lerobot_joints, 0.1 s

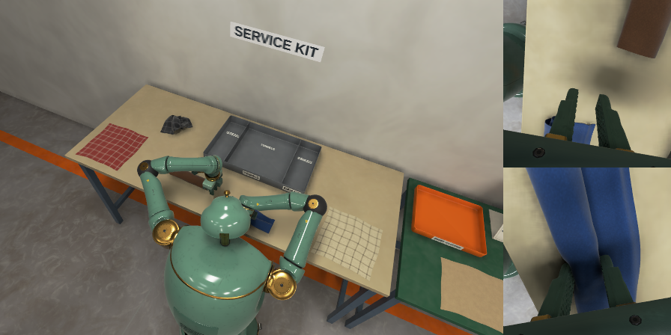R joints 135 9 -107 122 -110 84 -3, 418 1 18, 22 0 -97, 97 -3 22, 31. L joints 121 51 -83 123 148 -124 24, 455 207 89, 1 1 -100, 100 -4 1, 22. Torso joints 156. Base. Camera -241 -193 1287, 59 18 -78, 37 -93 7
{"right_j1.pos": 135.2, "right_j2.pos": 9.3, "right_j3.pos": -106.6, "right_j4.pos": 121.9, "right_j5.pos": -109.5, "right_j6.pos": 84.2, "right_j7.pos": -3.0, "right_grip.pos": 29, "left_j1.pos": 120.8, "left_j2.pos": 51.3, "left_j3.pos": -83.4, "left_j4.pos": 122.5, "left_j5.pos": 148.3, "left_j6.pos": -124.0, "left_j7.pos": 24.0, "left_grip.pos": 20, "t1.pos": 155.7, "forward.pos": 0.0, "left.pos": 0.0, "turn_left.pos": 0.0}

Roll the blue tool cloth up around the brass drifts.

{"right_j1.pos": 134.9, "right_j2.pos": 9.5, "right_j3.pos": -107.0, "right_j4.pos": 121.4, "right_j5.pos": -109.8, "right_j6.pos": 83.9, "right_j7.pos": -3.4, "right_grip.pos": 20, "left_j1.pos": 120.8, "left_j2.pos": 51.3, "left_j3.pos": -83.4, "left_j4.pos": 122.4, "left_j5.pos": 148.3, "left_j6.pos": -124.0, "left_j7.pos": 24.0, "left_grip.pos": 20, "t1.pos": 155.5, "forward.pos": 0.0, "left.pos": 0.1, "turn_left.pos": 0.0}
